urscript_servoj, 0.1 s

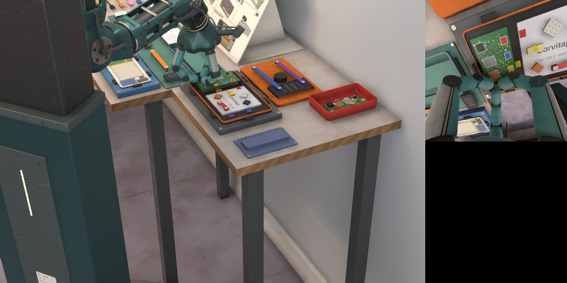R joints 15 -10 107 13 -59 160, 384 -58 28, 0 0 -100, -100 -4 0, 11, tips 0 -14 136, 12 7 137, -12 7 136. Torso joints 770. Base. Camera -898 -745 836, 74 38 -56, 44 -90 -4
servoj([0.2550, -0.1680, 1.8597, 0.2226, -1.0293, 2.7923])
rq_move(236)
set_thumb([0.000, -0.014, 0.136])
set_index([0.012, 0.007, 0.137])
set_middle([-0.012, 0.007, 0.136])
set_torso([0.770])
set_base([0.000, 0.000, 0.0000])

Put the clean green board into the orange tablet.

servoj([0.2535, -0.1679, 1.8286, 0.2227, -0.9970, 2.7905])
rq_move(255)
set_thumb([0.000, -0.007, 0.132])
set_index([0.000, 0.002, 0.128])
set_middle([0.000, 0.002, 0.127])
